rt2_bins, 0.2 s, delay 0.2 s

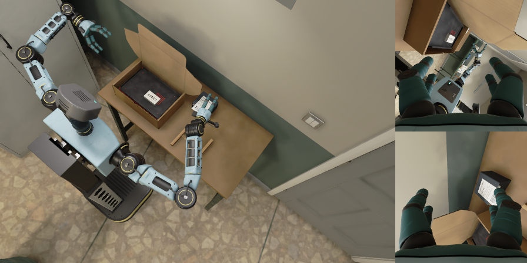R 552 -306 254, 86 19 -47, -46 -10 -88, 112, tips 19 -66 131, 19 66 131, -19 66 131, -19 -66 131. L 466 347 301, 8 -92 -39, 52 -29 80, 99, tips 19 58 131, 19 -57 131, -19 -58 131, -19 58 131. Base. Camera -73 -559 1486, 36 16 -92, 61 -79 10

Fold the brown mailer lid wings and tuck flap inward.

0 128 128 128 128 128 128 0 128 128 128 128 128 128 128 128 128 128 128 128 128 128 128 128 128 128 27 128 128 128 128 128 128 128 128 128 128 128 128 124 146 127
